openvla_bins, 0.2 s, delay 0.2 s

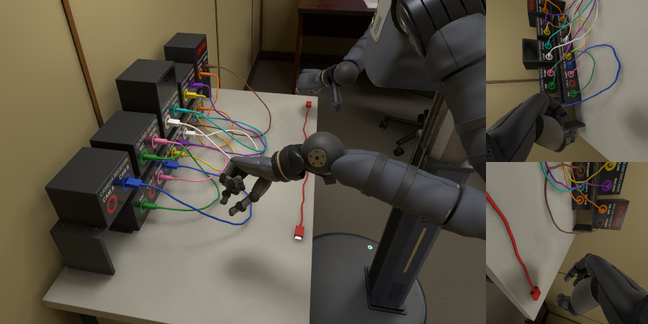R 235 -262 1292, 10 3 99, -99 -8 11, 14, tips 15 26 124, 15 67 125, 7 43 74, -10 40 67, -21 39 60. L -27 86 713, -61 78 14, 51 53 -68, 9, tips 15 -30 124, 15 -63 125, 6 -43 74, -10 -40 66, -22 -39 60. Base. Camera 673, 0 -79 -61

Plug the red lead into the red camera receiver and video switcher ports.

130 128 133 128 129 130 38 128 128 128 128 128 128 128 128 128 128 128 128 128 128 128 128 128 128 128 128 128 23 128 128 128 128 128 128 128 128 128 128 128 128 128 128 128 128 128 128
